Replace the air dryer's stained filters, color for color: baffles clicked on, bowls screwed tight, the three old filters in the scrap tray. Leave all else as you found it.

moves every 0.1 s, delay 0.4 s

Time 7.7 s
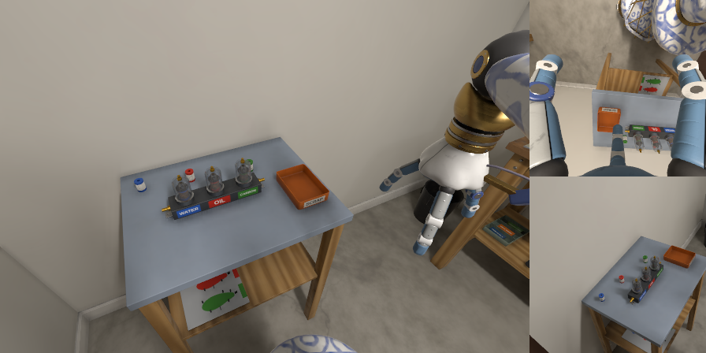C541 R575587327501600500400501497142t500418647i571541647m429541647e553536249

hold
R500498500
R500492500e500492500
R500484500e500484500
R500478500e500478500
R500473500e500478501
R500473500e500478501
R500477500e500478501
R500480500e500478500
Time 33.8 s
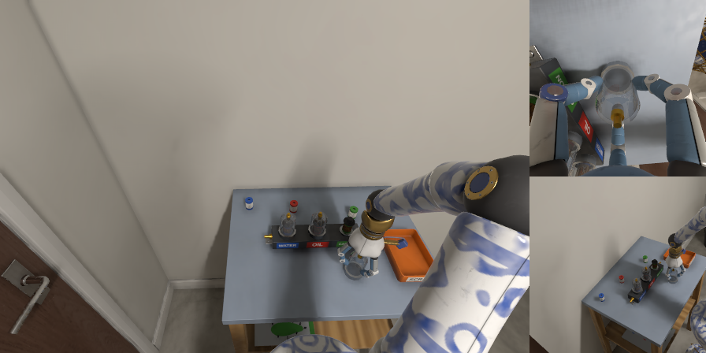C541 R573674354500600500438500421043t500470646i525515646m474516646e573551299

R500500500500500500500t500499500i501501500m499501500
Rt500499500i501501500m499501500
R500500500500501500500t500498500i501501500m498501500
Rt500493500i506503500m495503500
R500499500500501500500t500494500m495502500
R500494500
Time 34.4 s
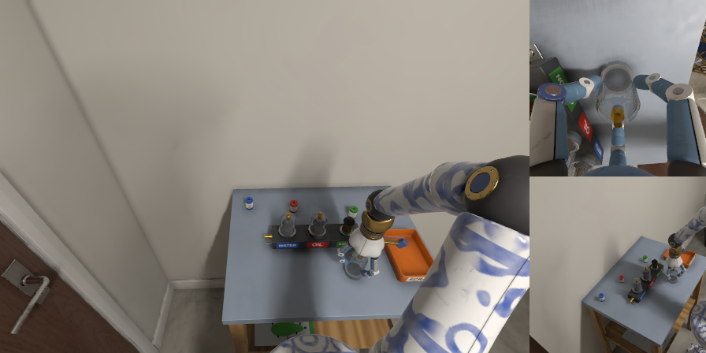C541 R573674353500600500439500420049t500468646i528516646m472517646e573550299

R500486500
R500476500
R500469502
R499466513500499500500
R499466525500498501500
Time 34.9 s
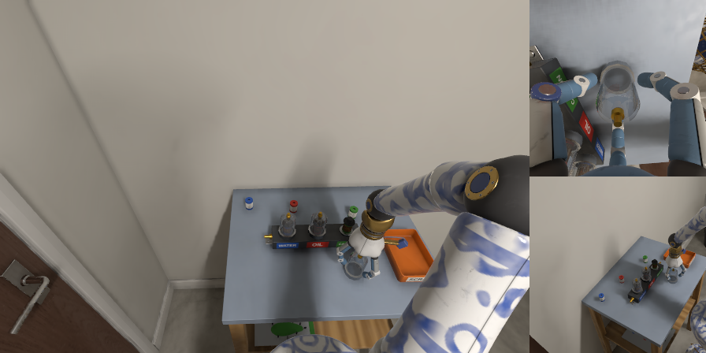C541 R573672353500600500438500421061t500461646i533519646m467519646e572549298

R499472538500497501500
R499479547500497500500
R499487549500496500500
R499492545500496500500
R499498534500497500500
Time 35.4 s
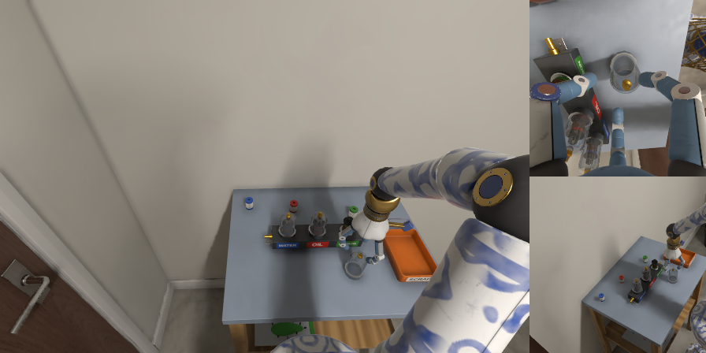C541 R573656360500600500440500420062t500461646i534519646m466519646e570547295

R499503522501498500500
R500503511
R500501503
hold
hold
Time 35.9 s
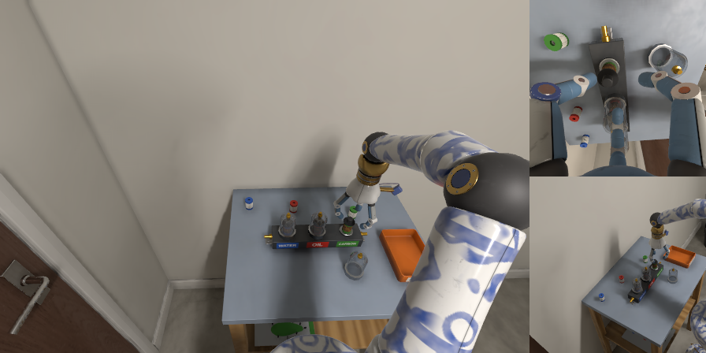C541 R572651382500600499445499417062t500461646i534519646m466519646e572556308

R501505500t500504500i496498500m504498500
R501510501
R501513501t500504500i496498500m504498500
R500513500t500504500i496498500m504498500
R500511499t500504500i496498500m504498500
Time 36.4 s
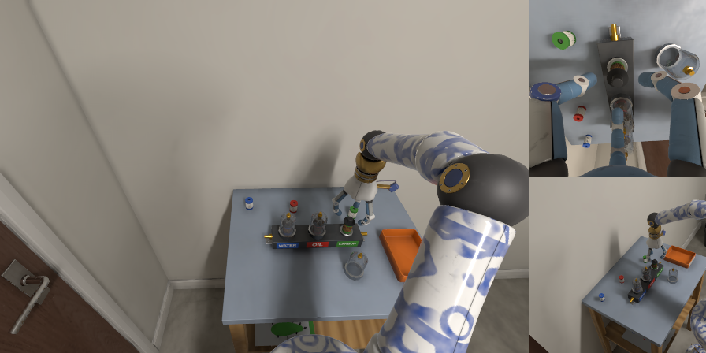C541 R572652384500600500445500416061t500461646i534519646m466519646e573557309

R500507500t500504500i496498500m504498500
R500503500t500504500i496498500m504498500
Rt500504500i496498500m503498500
Rt500504500i496498500m503498500
R500500500t500504500i496498500m503498500
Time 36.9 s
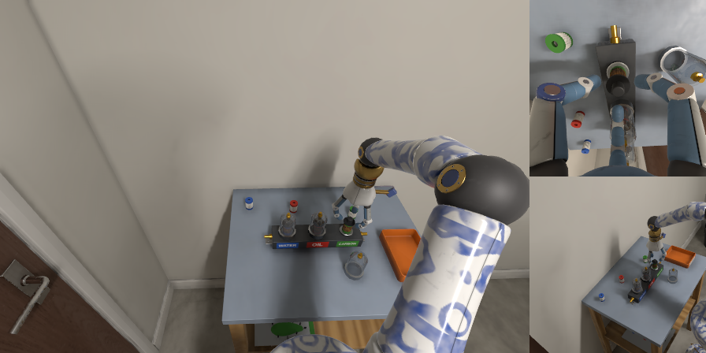C541 R573658384500600500445500416047t500468646i527516646m473516646e574559311

Rt500504500i496498500m503498500
Rt500504500i496497500m503498500
Rt500504500i496497500m503498500
Rt500504500i496497500m503498500
Rt500504500i496498500m504498500
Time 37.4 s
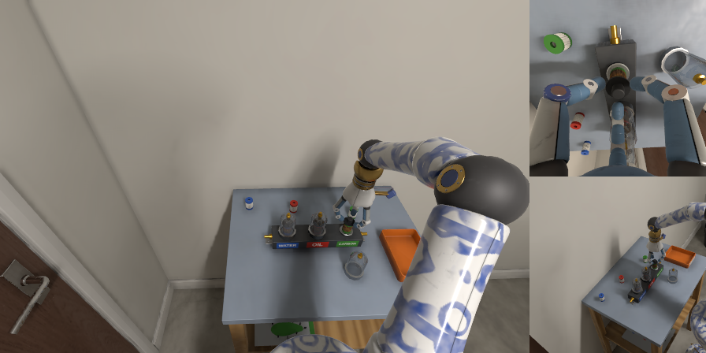C541 R573659384500600500445500416035t500474646i522513646m477513646e574559311

Rt500504500i496498500m504498500
Rt500504500i496498500m504498500
Rt500504500i496498500m504498500
Rt500504500i496497500m504498500
Rt500504501i500499500m504498501
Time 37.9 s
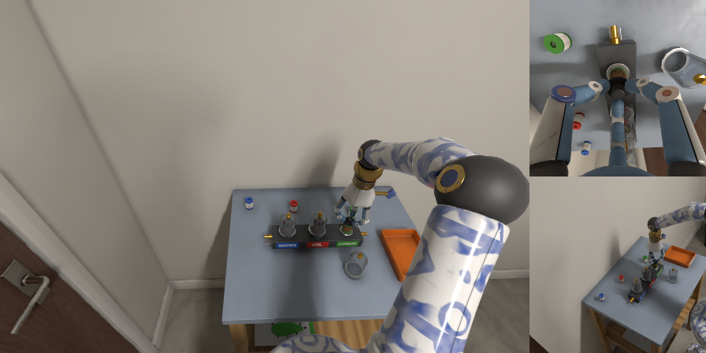C541 R573659384500600500445500416023t500481646i516509647m482511646e574559311

Rt500502500i500500499m499500500
Rt500511494i484491490m515491491
Rt500520487i472484479m526485480
Rt500521486i471483478m528484478
Rt500520487i472484479m527484479
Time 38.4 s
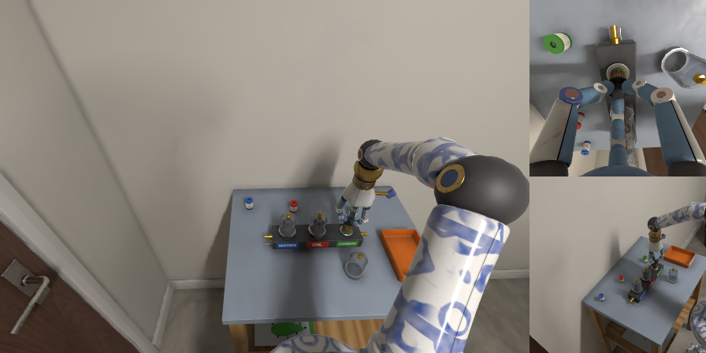C541 R573659384500600500445500416015t500486647i514508647m486508647e574559311

Rm527485480
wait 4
R499498500
hold
Rt500521487i471484478m529484478
Rt500524484i468482473m532482473
Rt500527481i465480469m535481469
Rt500528480i464480467m536480467
R499496500
R499494500
R499490500
R499486500
R500486500t500525483i466481471m534481471
R500486499499499500500t500520488i471484479m528484479
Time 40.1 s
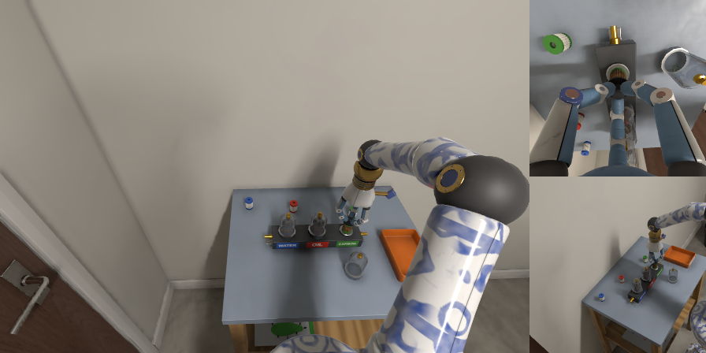C541 R573659383500600500445500417010t500488645i511506645m488507645e573559311

R494485492499498500500t500519489i472485480m527485480
R486486485500497500500
R477494475500496500500
R470504469500496500500
R468512465499496500500
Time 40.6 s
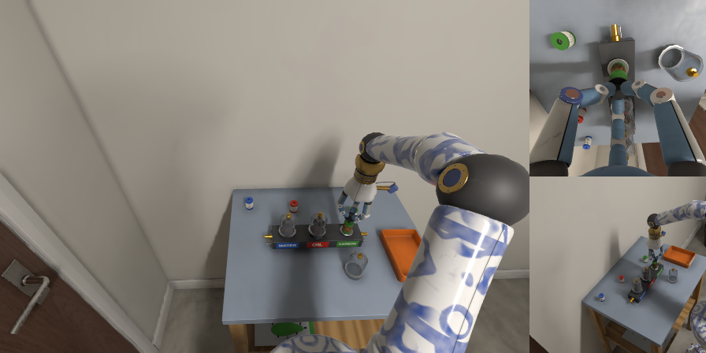C541 R572652383500600500446500416010t500488645i512507646m488508646e572556308

R467517465499495500500t500522485i468484475m530483475
R469522466500495500500t500525483i465482471m533481471
R471527468500495500500t500528480i463481466m536479467
R475533473500495500500t500527481i463480467
R480538478499495501500
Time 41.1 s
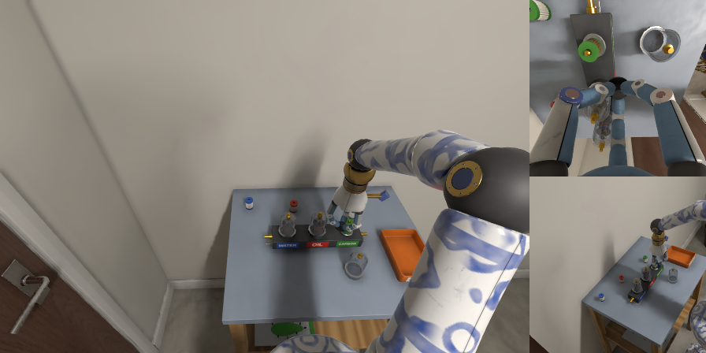C541 R559653369500600500452500412011t500488645i512506646m488508646e565547299

R486540485499496501500
R491538491500496500500
R495531495500496500500
R498522497500497500500
R500513499500498500500t500525483i465482470m534481470
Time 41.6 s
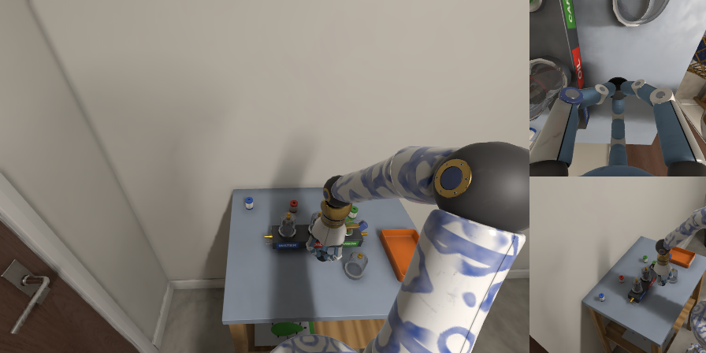C541 R545670355500600500460500408010t500488645i511506646m488508645e562548303

R500506500t500520488i470486478m529484478
R501502501t500519489i472486480m527485480
hold
R500500500m528484479
hold
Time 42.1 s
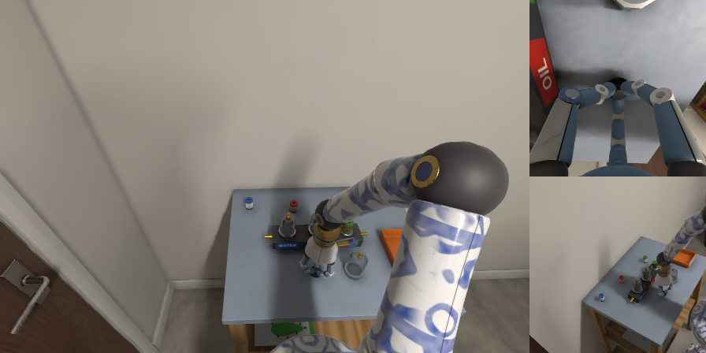C541 R543682353500600499465499406010t500488645i511507646m488508645e562553310

hold
hold
hold
hold
hold
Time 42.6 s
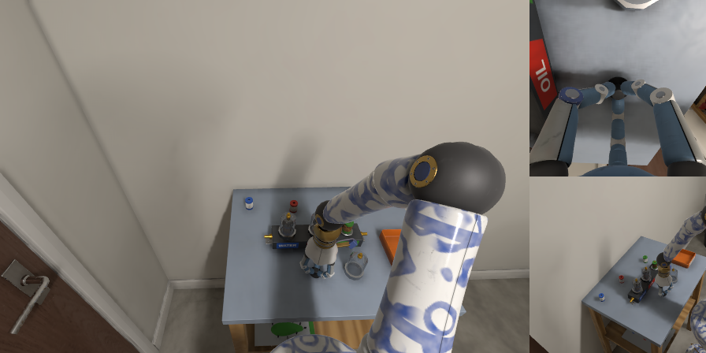C541 R543683353500600500465500406011t500488645i512506646m488508646e562553310

R500500500500499500500t500510494i484493491m515492491
R500500500500498500500t500499500i499500500m501500500
Ri501500500m499500500
Rt500499500i501501500m499501500
R500500500500501500500t500499500i501501500m499501500
Rt500498500i502501500m498501500
R500500500500501500500t500490500i509505500m492504500
Rt500487501i511507500m490506500
R500497500m492505500
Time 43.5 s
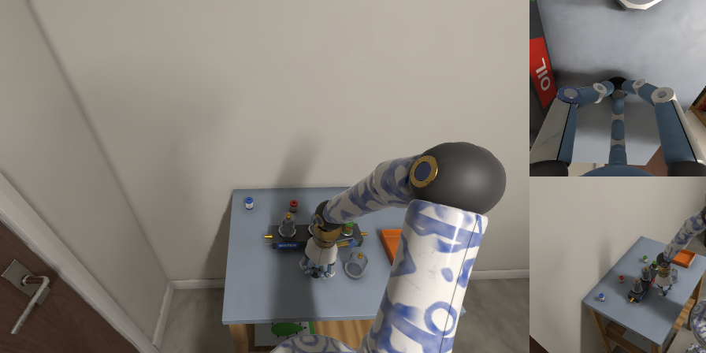C541 R543683353500600500467500406016t500485646i514508646m485509646e562553310

R500494500i505503500
R500491500
R501487500500501500500t500499500
R503479503500502500500
R506472507500503500500
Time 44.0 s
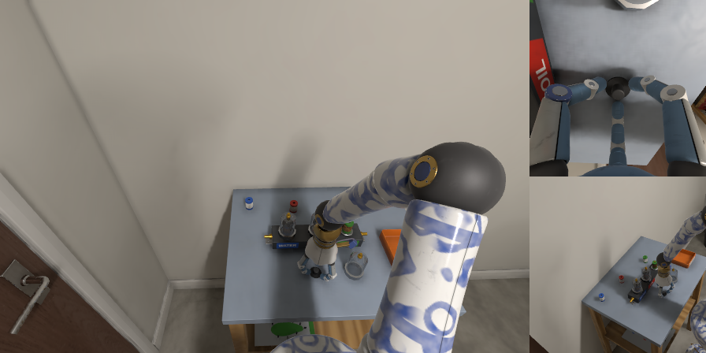C541 R543682353500600500466500406039t500472647i524514647m476514646e562553309

R513465515500505500500
R521461522500505500500
R527461528500505500500
R530464531500506500500
R532468534500506500500
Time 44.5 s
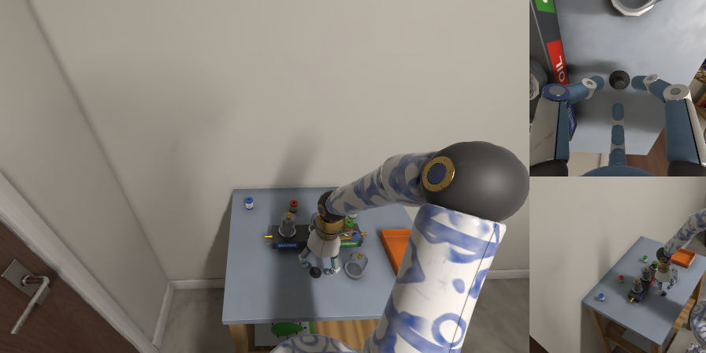C541 R545672355500600500462500407042t500471647i525514646m475515646e563548302

R533472536500506500500
R535483538500506500500
R535497537500505500500
R525517527500504500500
R514531514501504500500
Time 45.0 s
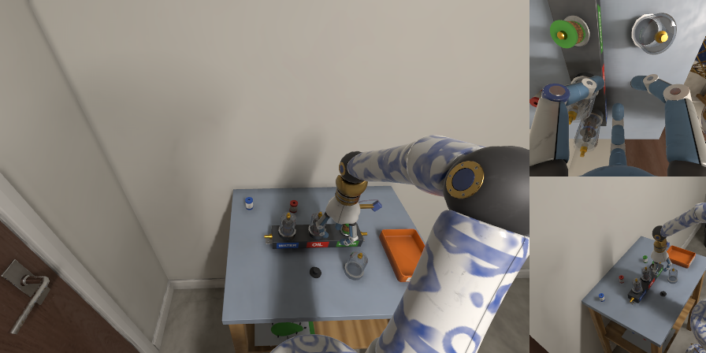C541 R560653370500600500453500412042t500471647i525514646m475515646e568549301

R505533505501503499500
R502528501
R499520500
R500513500
R500507500
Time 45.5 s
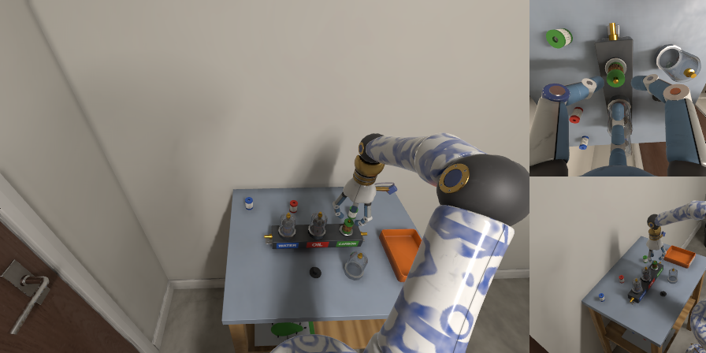C541 R573658383499600500446499416042t500471647i525514646m475515646e574560311

hold
hold
hold
Rt500505500i496498500m503498500
hold
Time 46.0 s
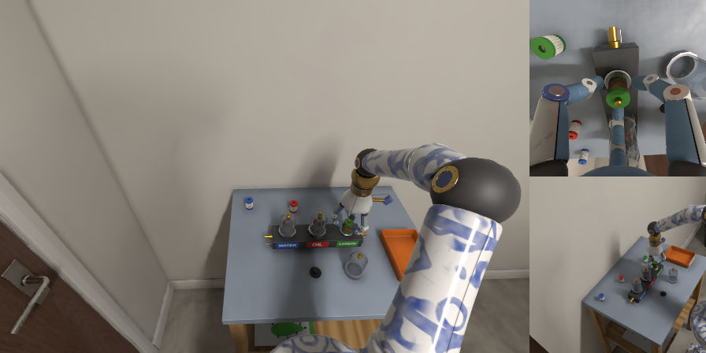C541 R573666384500600500445500416042t500471647i525514646m475515646e575562314

Rt500505500i496498500m503498500
Rt500505500i496498500m503498500
Rt500505500i496498500m503498500
Rt500505500i496497500m503498500
Rt500505500i496497500m504498500
Rt500501500i500499500m501499500
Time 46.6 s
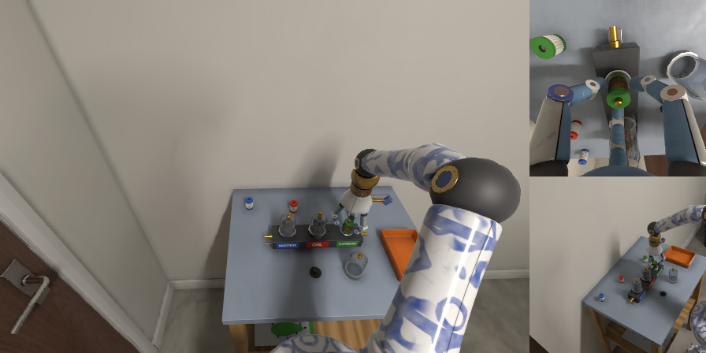C541 R573666384500600500445500416033t500476647i521512646m478513646e575562314

Rt500504498i495497497m505497498
Rt500508496i489494494m510494495
Rt500511494i485492492m513492493
Ri486492493
R500497499
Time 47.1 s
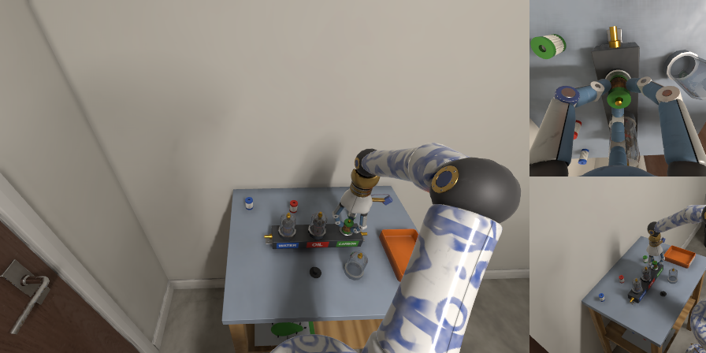C541 R573666384500600500445500416026t500481647i518511647m481511647e575562313

R500493500t500509496
R500487500
R500482500
R500476500
R500470500
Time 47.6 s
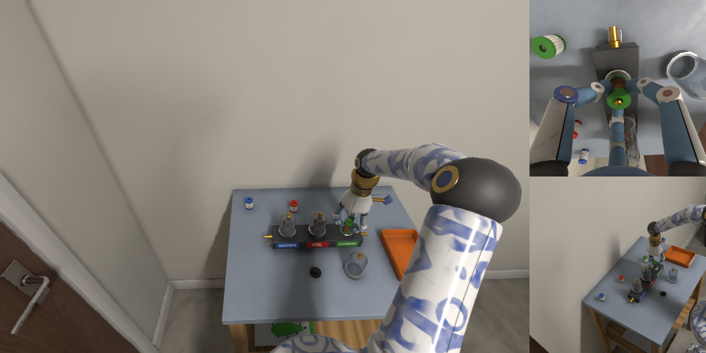C541 R573665384500600500445500416023t500482646i517510646m481510646e574561313

R508473495500504500500
R522483485500510500500
R534495477499516500500i487492494m513494494
R540502474499519501500
R541505473500521500500
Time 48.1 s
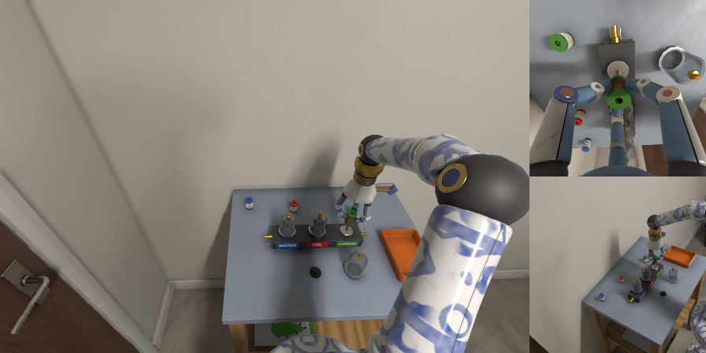C541 R574652383500600500444501417023t500482646i517510646m481510646e573556308

R541507472500522500500
R541509472499523500500
R541511473499524500500
R539514475500523499500
R534516477500522499500
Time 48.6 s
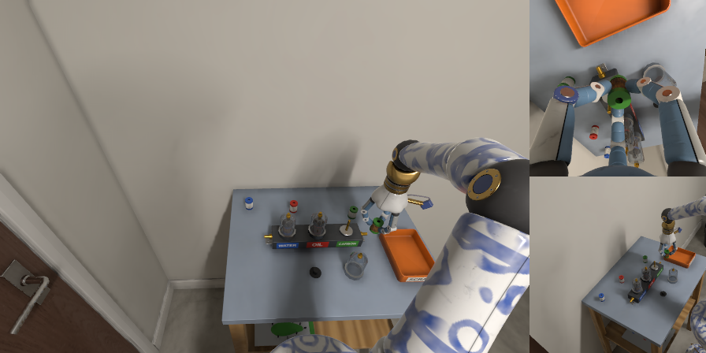C541 R593653370500600500419500441023t500482646i517510646m482511646e577553299

R526517482499520500500
R516516490499518500500
R507512496500513499500
hold
hold
